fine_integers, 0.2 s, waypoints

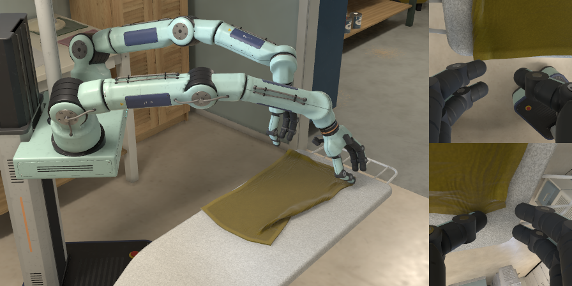R 950 -266 912, 51 -3 -86, 56 77 31, 33, tips 0 -28 177, 15 27 178, -15 27 178. L 735 -98 952, 3 -2 -100, -65 -76 -1, 33, tips 0 28 176, 15 -27 178, -15 -27 178. Camera 419 -1880 1950, 4 87 -49, 100 -5 0
94995,-26573,91170,9056,24574,2134,3287,0,-2841,17669,1517,2709,17802,-1517,2683,17789,73481,-9805,95236,29441,-10839,582,3277,0,2834,17627,1517,-2667,17824,-1517,-2721,17767

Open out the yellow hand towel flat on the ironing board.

95070,-26726,91438,8969,24546,2154,3613,0,-3131,17757,1517,2762,17823,-1517,2694,17813,73143,-9874,95610,29436,-10986,509,3311,0,2887,17686,1517,-2697,17829,-1517,-2771,17793
